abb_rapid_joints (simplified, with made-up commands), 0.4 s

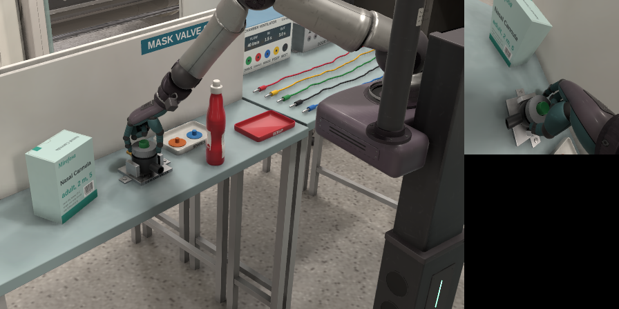R joints -57 67 -29 85 -72 -28 80, 518 404 968, 0 -1 -100, 60 80 -1, 38, tips 16 10 124, 15 81 125, 6 45 62, -10 43 56, -22 42 51. Torso joints 888. Base. Camera -786 1076 1784, 70 -51 -50, -58 -82 3
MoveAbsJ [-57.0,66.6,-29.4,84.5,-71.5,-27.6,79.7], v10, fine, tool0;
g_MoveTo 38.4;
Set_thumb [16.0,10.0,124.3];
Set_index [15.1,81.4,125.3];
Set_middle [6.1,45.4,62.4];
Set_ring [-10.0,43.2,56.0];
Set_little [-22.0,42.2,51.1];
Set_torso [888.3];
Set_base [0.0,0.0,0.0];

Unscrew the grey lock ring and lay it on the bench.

MoveAbsJ [-53.3,68.7,-30.7,80.0,-80.0,-41.2,71.5], v50, fine, tool0;
g_MoveTo 23.0;
Set_thumb [17.3,39.6,119.1];
Set_index [18.1,52.7,119.4];
Set_middle [6.1,45.0,62.8];
Set_ring [-10.3,42.6,56.1];
Set_little [-21.6,42.2,51.2];
Set_base [-0.1,0.0,0.0];
